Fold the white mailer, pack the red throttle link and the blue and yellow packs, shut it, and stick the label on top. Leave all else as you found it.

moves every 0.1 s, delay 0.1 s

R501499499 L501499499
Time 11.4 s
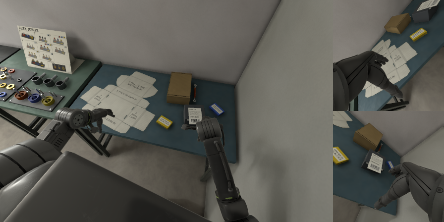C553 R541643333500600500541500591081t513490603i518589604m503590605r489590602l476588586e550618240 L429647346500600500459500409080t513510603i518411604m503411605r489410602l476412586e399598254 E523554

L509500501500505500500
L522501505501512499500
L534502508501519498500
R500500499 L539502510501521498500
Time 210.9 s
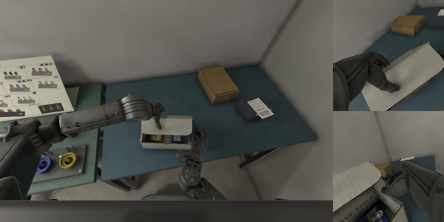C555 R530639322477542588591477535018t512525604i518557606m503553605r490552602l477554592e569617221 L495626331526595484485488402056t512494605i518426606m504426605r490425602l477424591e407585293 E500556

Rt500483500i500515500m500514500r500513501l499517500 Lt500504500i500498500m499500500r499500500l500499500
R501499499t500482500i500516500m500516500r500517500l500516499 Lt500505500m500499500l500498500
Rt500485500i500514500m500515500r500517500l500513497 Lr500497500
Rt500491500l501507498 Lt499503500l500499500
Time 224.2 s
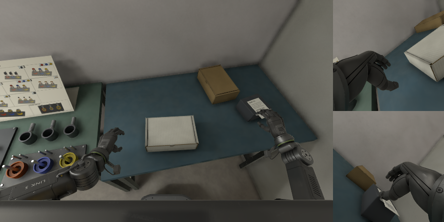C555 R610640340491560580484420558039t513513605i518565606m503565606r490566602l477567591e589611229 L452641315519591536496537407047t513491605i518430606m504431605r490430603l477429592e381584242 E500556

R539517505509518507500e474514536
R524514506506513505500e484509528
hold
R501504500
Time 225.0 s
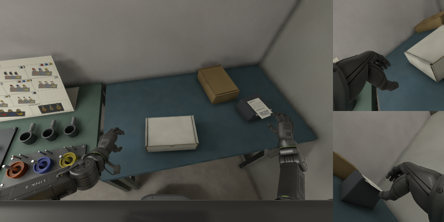C555 R626645341506550586504414550039t513513605i518565606m503565606r490566602l477567591e580616240 L452640315519591536496537407047t513491605i518430606m504431605r490430603l477429592e381584242 E500556

R502516528t500505500i500494500r500495500l500494500
R501513522t500505500i500494500m500494500r500495500l500494500
R500506512t500505500i500494500m500494500r500495500l500494500
R500502504t500505500i500494500m500494500r500495500l500495500
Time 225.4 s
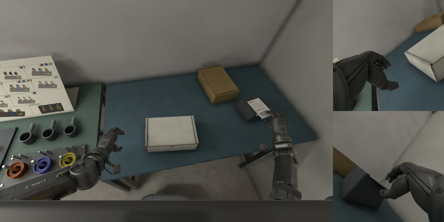C555 R626650349506550586504413550027t513518605i518558606m503559606r490561602l476560591e581614252 L452641315519591536496537407047t513491605i518430606m504431605r490430603l477429592e381584241 E500556

Rt500505500i500494500m500494500r500495500l500495500
R500499499t500505500i500494500m500494500r500495500l501495500
Rt500506500i500494500m500494500r500495500l501495500
Rt499506500i500493500m500494500r500495500l500496500
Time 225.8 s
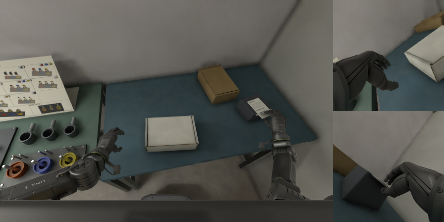C555 R626651351506550586504414550014t513524605i518551606m503551606r490554602l477553591e582614254 L452640315519591536496537407047t513491605i518430606m504431605r490430603l477429592e381584242 E500556

Rt499506500i500493500m500494500r500494500l500496500
Rt500506499m500494499r500494500l500496500
Rt500507499i500498499m500499499r500494500l500496500
Rt500505499i500495499m500497499r500493500l500494500
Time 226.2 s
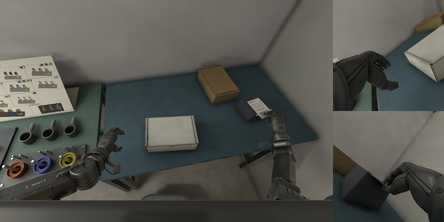C555 R626650351506550586504414550003t512530605i518545606m503545606r490547603l477548591e582614254 L452640315519591536496537407047t513491605i518430606m504431605r490430603l477429592e381584242 E500556

Rt501508497i499493498m500496498r500493500l500493500
Rt502512495i499490496m501494497r500498499
R500495499t502515494i499490496r500497498
R500491499500500500500r500497498
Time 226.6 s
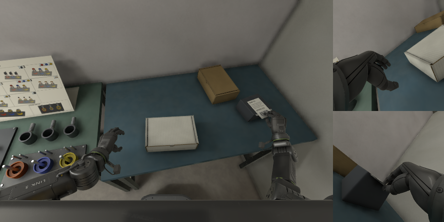C555 R626650351506550586504413550001t512531605i518543606m503545606r489542603l476540592e582614254 L452641315519591536496537407047t513491605i518430606m504431605r490430603l477429592e381584242 E500556

R500486499t501511497m500495498
R500481498m500497499
R500477498t501511496r501497499
R500473499e505500482
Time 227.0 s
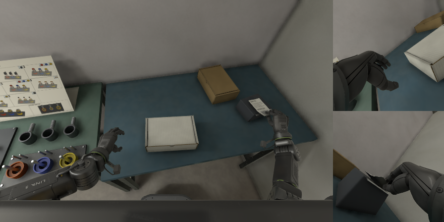C555 R626646351506550586504413550000t513533604i518542605m504542605r489541602l477540592e581614251 L452640315519591536496537407047t513491605i518430606m504431605r490430603l477429592e381584242 E500556

R500468499e507499481
R499464499e509497480
R500460499e512495481
R500459499e514494482
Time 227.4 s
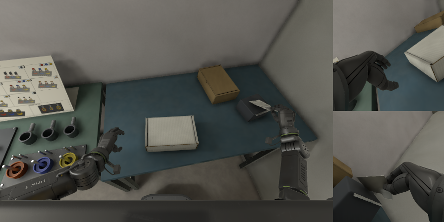C555 R626635351506550586504414550000t513534604i518542605m504542605r490540602l477540591e583614244 L452640315519591536496537407047t513491605i518430606m504431605r490430603l477429592e381584242 E500556

R500470499e511495488
Re505498494
hold
hold
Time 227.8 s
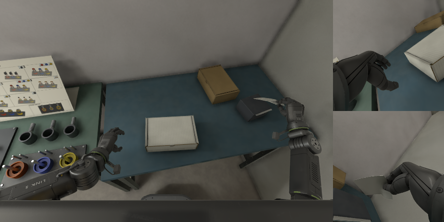C555 R626625351506550586504414550000t513534604i518542605m504542605r490540602l477540591e587612239 L452640315519591536496537407047t513491605i518430606m504431605r490430603l477429592e381584242 E500556

hold
hold
Re491504505
Re484507509
